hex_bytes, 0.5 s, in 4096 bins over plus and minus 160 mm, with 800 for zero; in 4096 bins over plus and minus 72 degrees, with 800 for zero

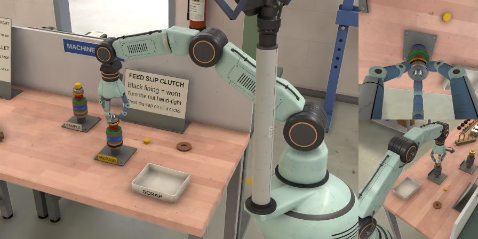R -230 835 1449, -1 100 -1, 74 0 -67, 33, tips 0 -24 146, 21 13 146, -22 12 146. Base. Camera 1000, 0 50 86, 100 -1 0

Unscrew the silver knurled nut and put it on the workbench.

80180080C8038028B0BBF8006FE85D92F8B48996D98BC893800800800
